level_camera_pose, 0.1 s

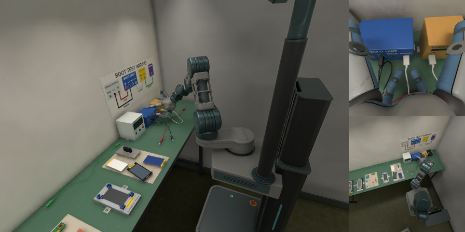R -151 580 1097, -65 72 26, 75 53 41, 135, tips 0 -126 136, 126 0 136, 0 28 157, -28 0 157. Base. Camera 635, -4 49 87, 100 9 0
R462645524435572526575553541135t500500500i500500500m500500500r500500500 B500500500

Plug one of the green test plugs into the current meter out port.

R463643523435572525574553541136
